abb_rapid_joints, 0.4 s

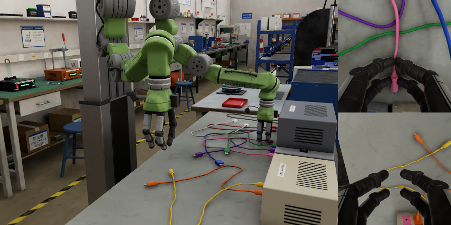R joints 41 -30 82 60 57 -144 -74, 359 -439 191, 0 0 -100, 0 100 0, 18, tips 18 -17 147, 18 17 147, -18 17 147, -18 -17 147. L joints 1 8 39 37 32 -102 -59, 550 207 15, -1 0 -100, -1 100 0, 0, tips 18 5 147, 18 -6 146, -18 -11 145, -18 11 145. Torso joints 801. Base. Camera 723 -1170 487, -40 88 -25, 91 41 -2
T_ROB_R: MoveAbsJ [40.7,-30.2,81.7,59.7,57.0,-144.3,-73.7], vmax, fine, tool0;
T_ROB_R: g_MoveTo 17.9;
T_ROB_R: Set_thumb [18.3,-16.8,146.7];
T_ROB_R: Set_index [18.4,17.1,146.6];
T_ROB_R: Set_middle [-18.4,17.0,146.8];
T_ROB_R: Set_ring [-18.4,-16.7,146.7];
T_ROB_L: MoveAbsJ [1.1,8.1,38.8,37.3,31.7,-102.2,-58.5], vmax, fine, tool0;
T_ROB_L: g_MoveTo 0.0;
T_ROB_L: Set_thumb [18.2,5.2,146.9];
T_ROB_L: Set_index [18.4,-6.4,146.3];
T_ROB_L: Set_middle [-18.4,-10.7,144.9];
T_ROB_L: Set_ring [-18.4,10.9,145.1];
Set_torso [801.5];
Set_base [0.0,0.0,0.0];

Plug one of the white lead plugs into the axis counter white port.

T_ROB_R: MoveAbsJ [40.8,-30.4,81.9,59.8,57.1,-144.4,-73.7], vmax, fine, tool0;
T_ROB_R: g_MoveTo 17.8;
T_ROB_R: Set_thumb [18.7,-17.4,147.1];
T_ROB_R: Set_index [18.4,17.7,146.8];
T_ROB_R: Set_middle [-18.4,16.7,146.7];
T_ROB_R: Set_ring [-18.4,-16.6,146.7];
T_ROB_L: MoveAbsJ [1.1,5.9,42.1,38.4,33.4,-105.4,-57.0], vmax, fine, tool0;
T_ROB_L: Set_thumb [18.2,-26.8,124.9];
T_ROB_L: Set_index [18.4,36.2,113.2];
T_ROB_L: Set_middle [-18.4,29.4,117.3];
T_ROB_L: Set_ring [-18.4,-28.8,117.6];
Set_base [-0.1,0.1,0.0];
